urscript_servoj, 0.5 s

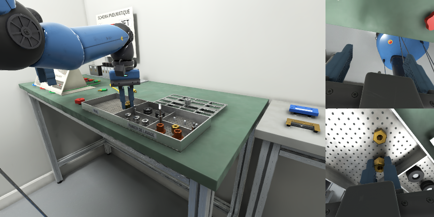R joints -23 11 87 0 -98 -33, 473 -48 29, 0 0 -100, 83 -56 0, 18. L joints 17 -11 124 0 -113 -17, 342 296 99, 0 0 -100, 0 -100 0, 94. Torso joints 808. Base. Camera 131 -497 224, 72 60 -36, 64 -77 -2
servoj([-0.4036, 0.1974, 1.5167, 0.0004, -1.7155, -0.5760]) # right
rq_move(207) # right
servoj([0.2975, -0.1911, 2.1723, -0.0006, -1.9790, -0.2971]) # left
rq_move(0) # left
set_torso([0.808])
set_base([0.000, 0.000, 0.0000])

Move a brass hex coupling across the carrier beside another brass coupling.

servoj([-0.3230, 0.1946, 1.6861, 0.0023, -1.8839, -0.6691]) # right
rq_move(255) # right
servoj([0.2952, -0.1911, 2.1728, -0.0012, -1.9794, -0.2951]) # left
